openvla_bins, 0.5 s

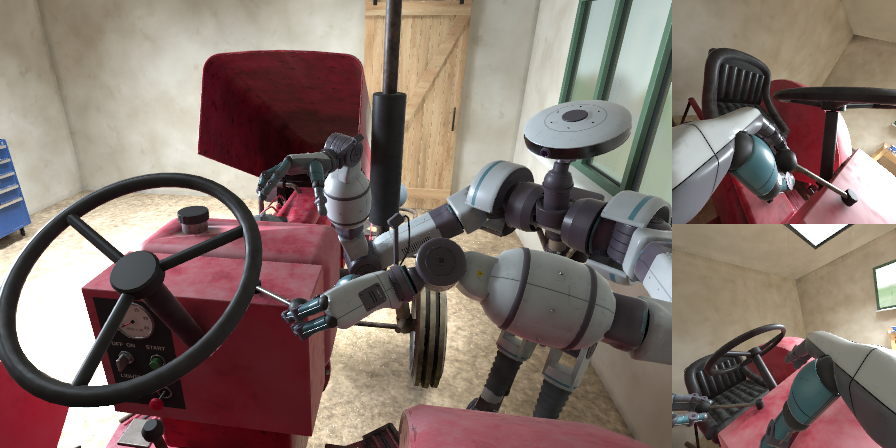R -98 -57 1000, -10 85 -51, -91 -29 -30, 119, tips 21 -14 152, 30 130 154, 6 130 155. L -58 156 758, -72 31 62, 54 -31 78, 24, tips 20 -37 153, 31 -88 156, 5 -73 153. Camera 488, 0 -92 -40

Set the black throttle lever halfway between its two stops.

128 128 128 128 128 128 255 128 128 128 128 128 128 128 128 128 128 128 128 127 128 127 126 129 142 128 127 113 127 129 104 129
